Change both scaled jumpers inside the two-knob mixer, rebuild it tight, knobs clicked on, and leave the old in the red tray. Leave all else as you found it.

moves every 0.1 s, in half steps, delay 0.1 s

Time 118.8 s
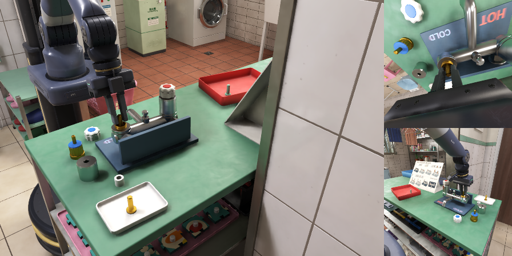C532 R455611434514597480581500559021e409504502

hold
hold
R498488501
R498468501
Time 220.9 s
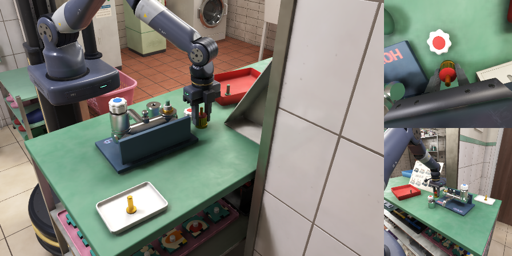C532 R510634472500600500581500558037e448530507

hold
R496494501
R496478501
R498458501
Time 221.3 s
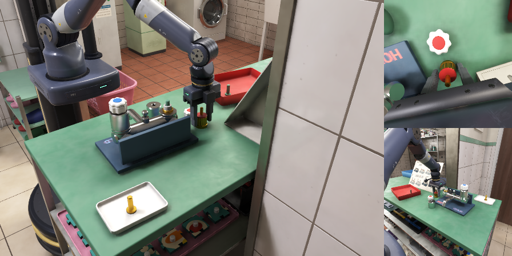C532 R510634472500600500581500558047e448530507

R498436501
R496422499
R488424495
R475432486
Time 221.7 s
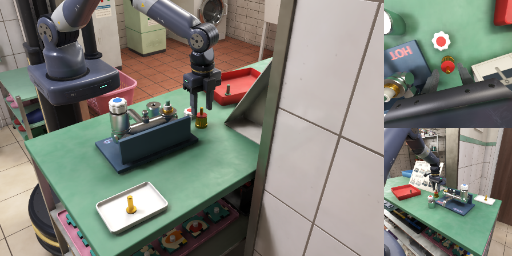C532 R510619471500600499581500558047e443523509

R454436475
R434432464
R421438455
R421450453
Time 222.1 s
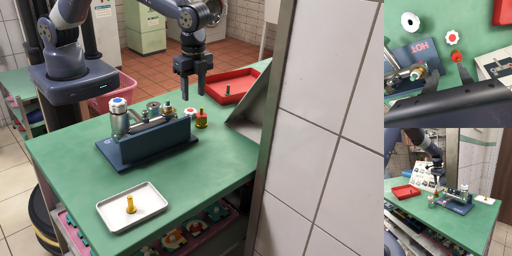C532 R499605465500600500581500558047e432513509

R431470461
R443488468
R464504481
R483510492
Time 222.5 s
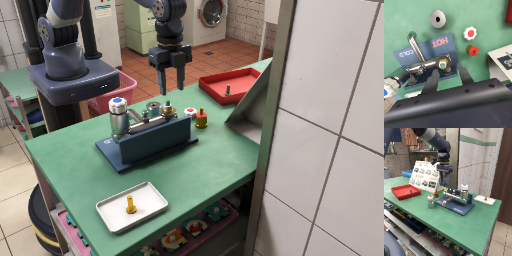C532 R486600457500600500581500558047e425509507

R493510498
hold
R498500501
hold
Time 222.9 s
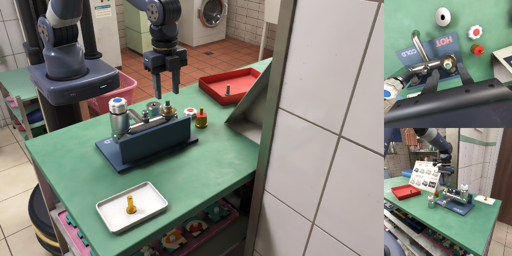C532 R485602457500600500581500558047e425509507

hold
R498518499500500500491
R498538499
R498542499
R498534501
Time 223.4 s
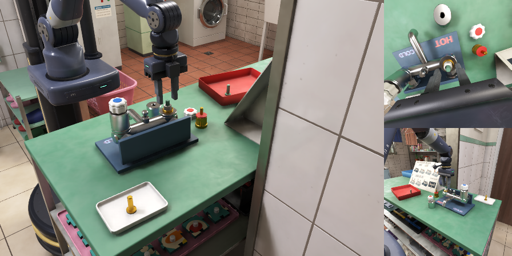C532 R485608456500600500581500558038e427511506

R498520501
R498510501
hold
hold
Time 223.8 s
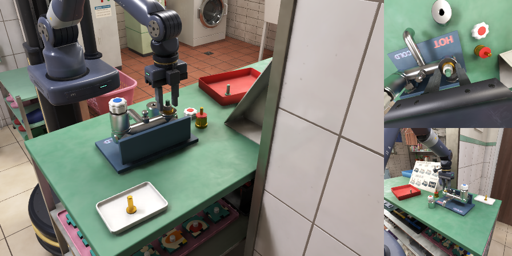C532 R485612456500600500581500558038e428513505

hold
R498498501500500500462
hold
hold
hold
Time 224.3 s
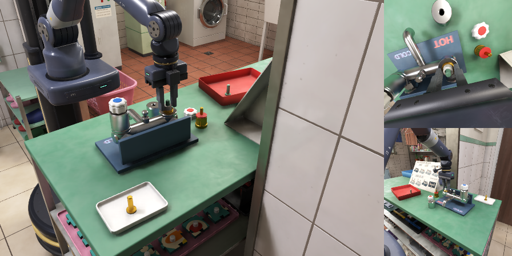C532 R485612456500600500581500558026e428513504

hold
hold
R498488501
R498468501
R498450501
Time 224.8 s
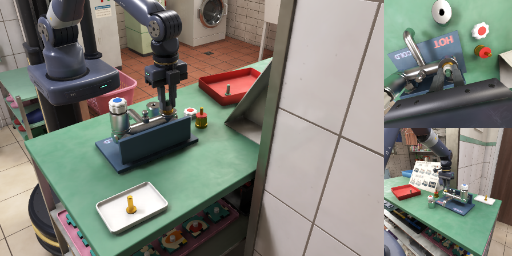C532 R485611456499600500581501558022e428512505

R498440501
R509448493
R529468484
R550498472
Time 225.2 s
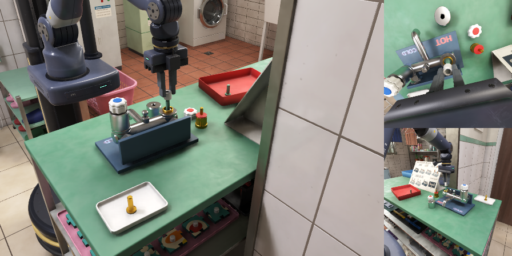C532 R485600456500600500581500558022e426510507

R567526458
R575550454
R569568458
R555580466
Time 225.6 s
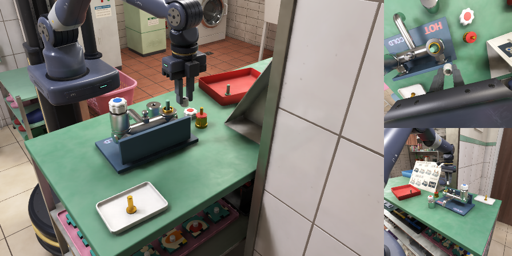C532 R501606446499600500581501558022e440529497

R544590473
R531588483
R516582491
R505562496
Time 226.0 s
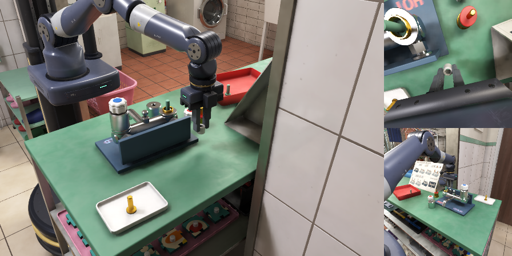C532 R509623442499600500581501558022e446542493

R499540498
R498522501
R498512501
R498506501
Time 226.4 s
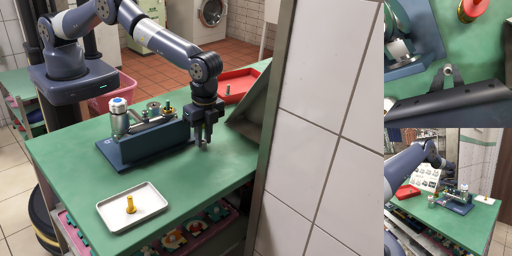C532 R510634441500600500581501558022e448548491

hold
hold
R496502501500500500512
hold
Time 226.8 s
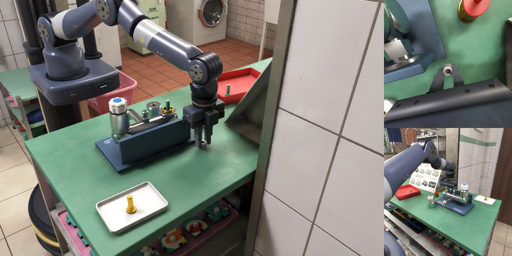C532 R510634441500600500581500558022e448548491

hold
hold
R498488501
R498472501
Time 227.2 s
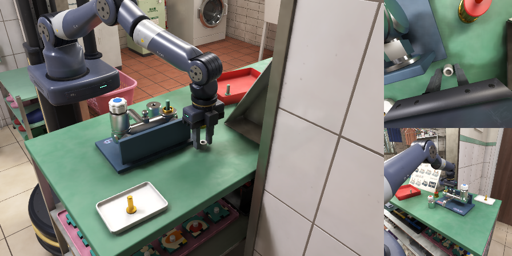C532 R510634441499600500581501558034e448548491

R494448502
R489424505
R478410512
R466408520
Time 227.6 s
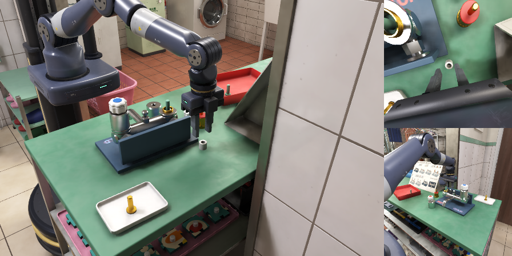C532 R509622442500600500581500558034e446543493

R454414527
R443422533
R432434538
R426452541
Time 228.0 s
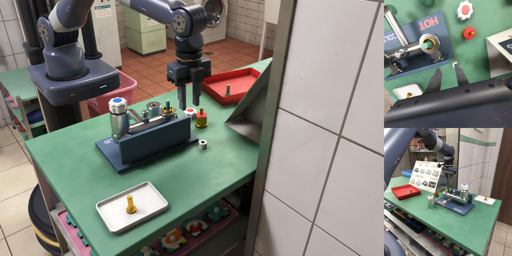C532 R499604448500600499581500558034e437524499

R432470540
R446494531
R462508521
R480512510
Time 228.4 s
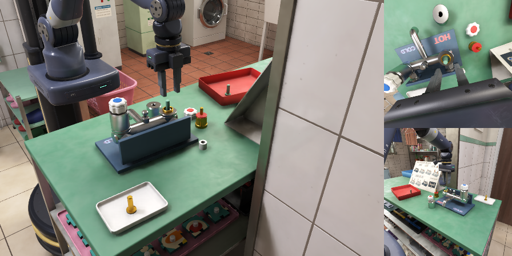C532 R485601456500600500581500558034e426510507

R493510504
hold
R498502501
hold
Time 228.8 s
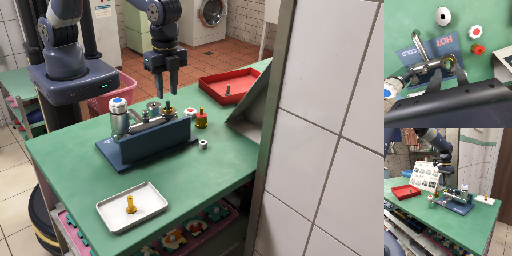C532 R485602456500600500581500558034e426510507

R498500501
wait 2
R498516501500500500494
R498532501
R498534501
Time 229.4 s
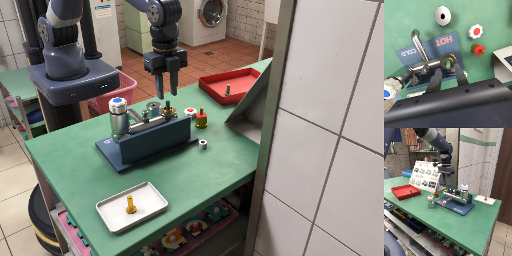C532 R485605456499600500581501558028e427511506

R496528501
R498518501499500498500
R498508501
hold
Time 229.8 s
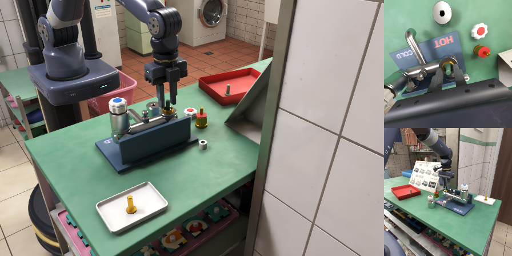C532 R485610456500600500581500558028e428512505

hold
hold
R498498501500500500472
hold
hold
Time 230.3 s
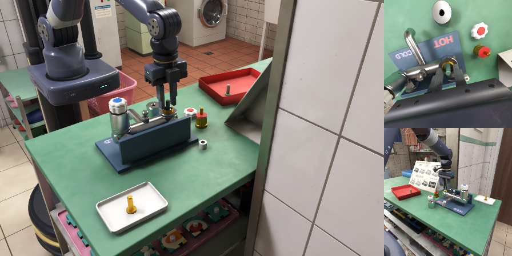C532 R485611456500600500581500558019e428512505

hold
hold
hold
R498488501
R498470501
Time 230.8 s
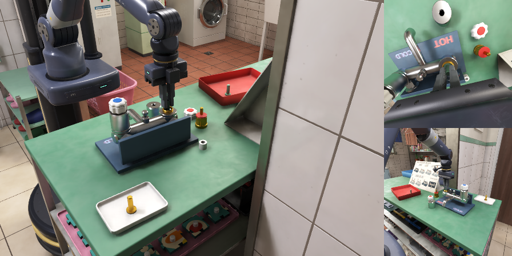C532 R485611456500600500581500558010e428512505

R500460506
R504466515
R518476536
R534484563
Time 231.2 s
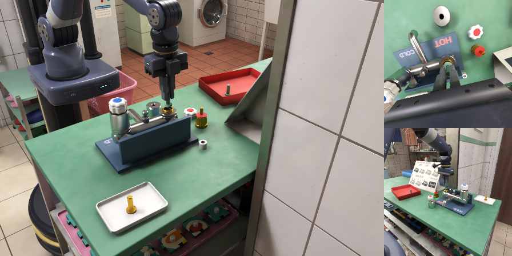C532 R485604457500600500581500558010e426510507

R544492585
R549498594
R551502596
R551506596
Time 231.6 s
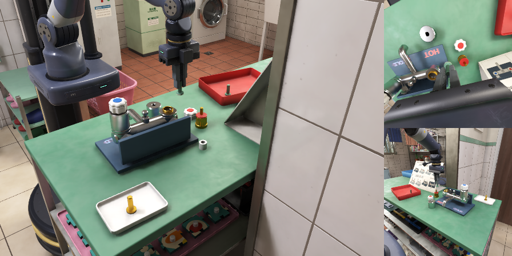C532 R495602474500600499581501558010e429508515

R552508598
R551510596
R551512596
R552514598
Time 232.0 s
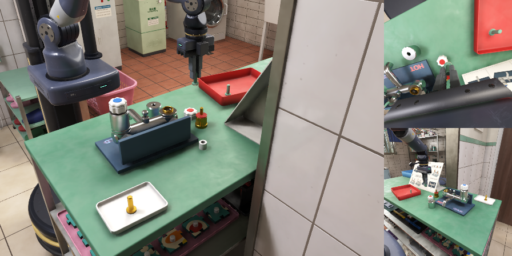C532 R507604495500600499581501558010e435510523

R551516596
R551518594
R551520594
R551524594
